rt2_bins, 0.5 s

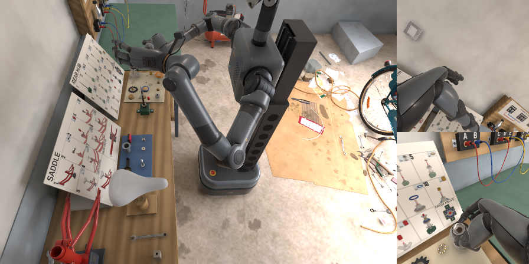R 665 -307 884, 41 50 -76, 68 -73 -12, 16, tips 16 22 124, 25 67 125, 6 44 68, -13 40 60. L 548 168 1321, 39 -91 -16, -92 -38 -8, 96, tips 17 13 122, 29 -106 123, 6 -107 125, -18 -107 121. Base. Camera 404 876 1754, -9 -60 -79, -100 6 7

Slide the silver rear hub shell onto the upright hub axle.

0 123 141 154 128 128 130 251 128 130 127 128 126 128 128 129 125 128 129 126 128 128 128 128 128 128 0 128 128 128 128 128 128 128 128 128 128 128 128 128 128 128
